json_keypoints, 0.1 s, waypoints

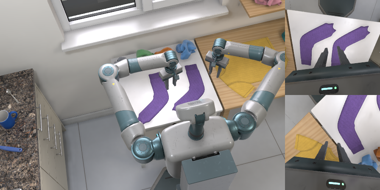R 556 -303 896, -1 0 -100, 71 70 0, 39. L 521 -15 936, 0 1 -100, -26 96 1, 40. Base. Camera -485 254 2536, 52 -5 -85, -22 -97 -8
{"right": {"points": [556.6, -303.8, 1016.3, 534.6, -324.3, 896.4, 577.0, -282.6, 896.2]}, "left": {"points": [520.8, -15.7, 1055.9, 513.1, 13.8, 936.1, 528.9, -43.6, 935.8]}, "base": [0.0, 0.0, 0.000]}

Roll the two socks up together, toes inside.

{"right": {"points": [591.5, -281.4, 996.3, 566.6, -296.8, 876.2, 616.8, -264.9, 876.4]}, "left": {"points": [499.2, -20.8, 1025.9, 490.7, 8.3, 906.1, 507.8, -48.7, 905.8]}, "base": [0.0, -0.2, 0.000]}
